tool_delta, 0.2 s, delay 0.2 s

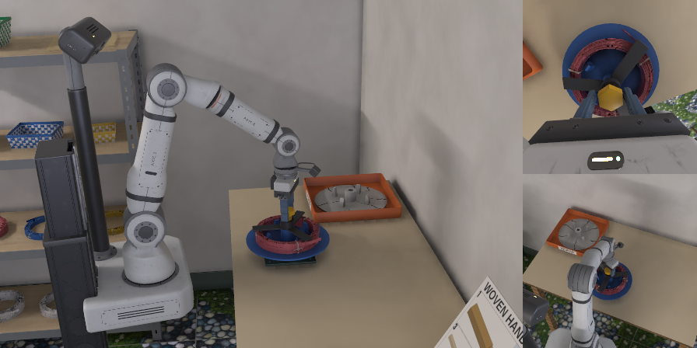R 44 868 1715, 0 100 0, -29 0 -96, 51. Base. Camera 1002, -2 40 92, 100 4 0

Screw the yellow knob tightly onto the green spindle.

R500500500500500499460
